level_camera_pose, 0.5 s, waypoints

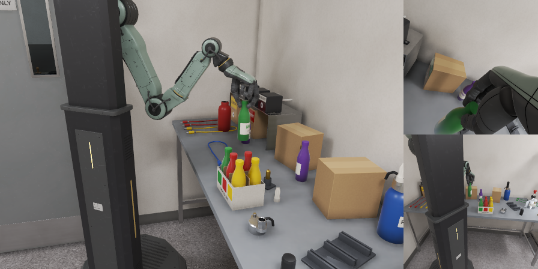R 176 287 1190, 6 100 0, 99 -6 -16, 14, tips 20 39 148, 31 72 150, 8 73 150, -14 52 67. Base. Camera 590, 0 33 94, 100 0 0
R544572547506600500599494484014t500500500i500500500m500500500r500500500 B500500500

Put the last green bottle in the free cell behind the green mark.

R539566519505600498594495467000t503524491i498487495m499489495
